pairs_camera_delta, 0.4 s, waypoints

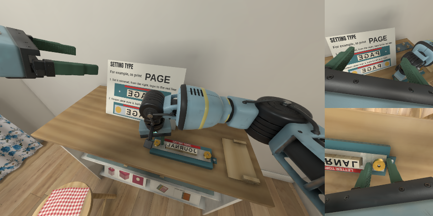R -23 146 462, 2 74 67, -100 7 -5, 35. L -198 -118 259, 58 -20 79, 73 56 -39, 110. Base. Camera 1271, 0 -75 -66

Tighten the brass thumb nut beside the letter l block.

R: position x=+0 y=+0 z=+0 rotation rx=-0.2 ry=-9.1 rz=-8.2 grip=-14 | L: position x=+0 y=+0 z=+0 | base forward=+0 left=+0 turn_left=+0.0
